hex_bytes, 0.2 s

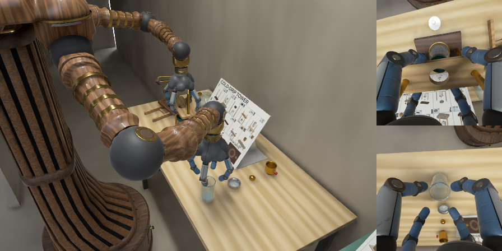R 86 774 767, 0 100 0, 37 0 93, 76, tips 0 -48 179, 48 0 178, 0 48 179, -47 0 178. L -30 709 1169, 0 100 0, -86 0 51, 140, tips 0 77 179, 54 2 179, -2 -83 180, -58 -3 179. Base. Camera 1642, 0 58 82, 100 0 0

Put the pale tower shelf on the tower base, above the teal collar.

8008008008008008009CC8008008008008008008008008008008008007FB8059018008008005CE800800800800800800800800800800800800800800800
